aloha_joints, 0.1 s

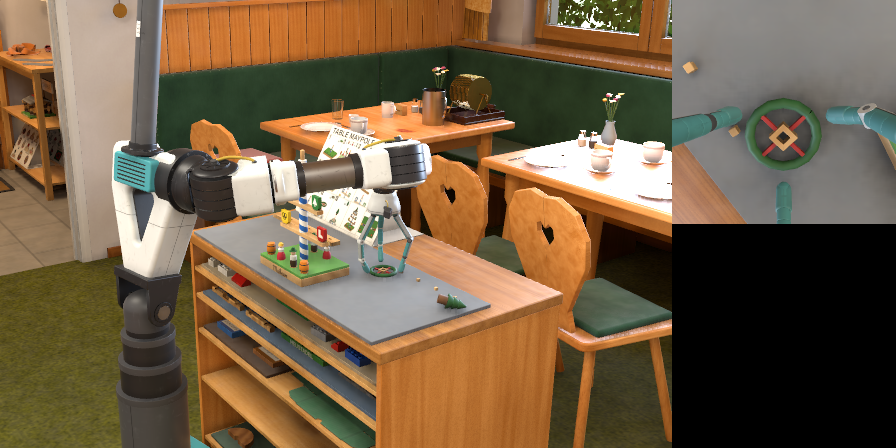R joints 106 38 -109 81 -82 77 113, 628 -169 793, 0 0 -100, -30 95 0, 87, tips 0 -50 200, 43 25 199, -43 25 199. Torso joints 241. Base. Camera -987 -1546 1628, 68 66 -32, 69 -72 0
[1.852, 0.668, -1.905, 1.410, -1.427, 1.348, 1.973, 0.50, 0.000, -0.050, 0.200, 0.043, 0.025, 0.199, -0.043, 0.025, 0.199, 0.241, 0.000, 0.000, 0.000]

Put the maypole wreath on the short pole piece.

[1.838, 0.665, -1.908, 1.405, -1.435, 1.335, 1.973, 0.50, 0.000, -0.050, 0.200, 0.043, 0.025, 0.199, -0.043, 0.025, 0.199, 0.241, 0.000, 0.000, 0.000]
